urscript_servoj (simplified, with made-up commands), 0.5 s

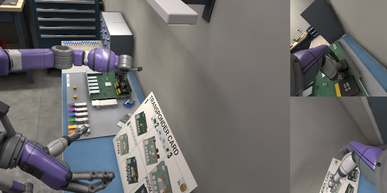R joints 38 75 41 139 -115 95 -42, 421 -356 413, 86 43 -27, 35 -89 -30, 96, tips 15 -12 123, 21 106 124, 4 106 125, -13 107 122. L joints 102 30 -77 43 41 -95 102, 641 393 44, -1 0 -100, 0 -100 0, 27, tips 15 -20 124, 15 -78 125, 7 -45 63, -10 -42 56. Torso joints 440. Base. Camera 397 -669 815, 28 74 -61, 96 -26 11
right: servoj([0.6635, 1.3020, 0.7146, 2.4262, -2.0022, 1.6602, -0.7395])
right: rq_move(0)
right: set_thumb([0.015, -0.012, 0.123])
right: set_index([0.021, 0.106, 0.124])
right: set_middle([0.004, 0.106, 0.125])
right: set_ring([-0.013, 0.107, 0.122])
left: servoj([1.7749, 0.5191, -1.3392, 0.7506, 0.7223, -1.6506, 1.7856])
left: rq_move(184)
left: set_thumb([0.015, -0.020, 0.124])
left: set_index([0.015, -0.078, 0.125])
left: set_middle([0.007, -0.045, 0.063])
left: set_ring([-0.010, -0.042, 0.056])
set_torso([0.440])
set_base([0.000, 0.000, 0.0000])

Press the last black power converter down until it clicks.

left: servoj([1.8012, 0.5341, -1.3282, 0.7815, 0.7215, -1.6899, 1.7737])
left: set_thumb([0.015, -0.018, 0.124])
left: set_index([0.015, -0.076, 0.125])
left: set_middle([0.007, -0.044, 0.073])
left: set_ring([-0.010, -0.040, 0.065])
set_base([0.000, 0.000, -0.0001])
